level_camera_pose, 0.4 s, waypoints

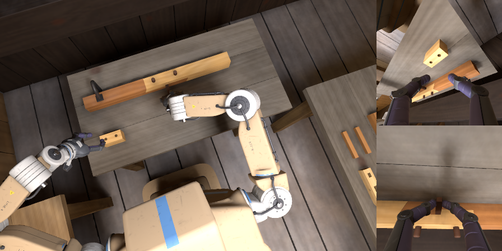R -78 1077 373, -19 85 48, -94 -2 -34, 8, tips 0 -13 145, 0 12 146. L -347 956 161, 24 88 42, -90 3 44, 36, tips 0 26 147, 0 -26 147. Base. Camera 1116, 0 98 22, 100 0 0
R481769343481585548406498466008t500500500i500500500 L413739290524588542410503544036t500500500i500500500 B500500500

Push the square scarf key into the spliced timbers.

R477769352481585549406498466000t500513494i500481491 Lt500501500
